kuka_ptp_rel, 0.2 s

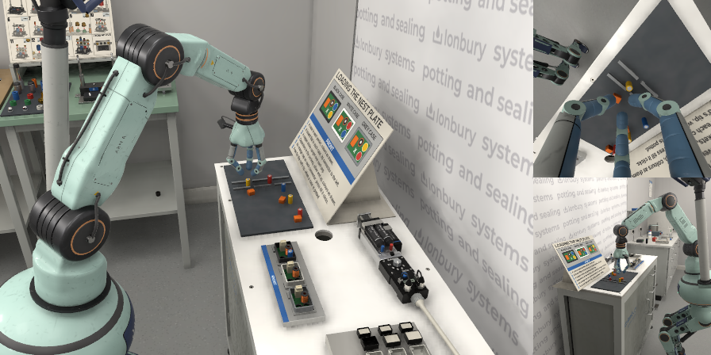R joints -40 23 94 -8 56 33, 380 326 78, -1 -1 -100, 98 21 -1, 22, tips 0 -19 147, 17 9 147, -16 10 147. Torso joints 200. Base. Camera 185 -920 845, 17 83 -53, 98 -20 0

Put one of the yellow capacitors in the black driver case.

PTP_REL {A1 -0.87, A2 1.64, A3 -0.68, A4 -0.22, A5 -0.88, A6 1.43}
GRIP(22.4)
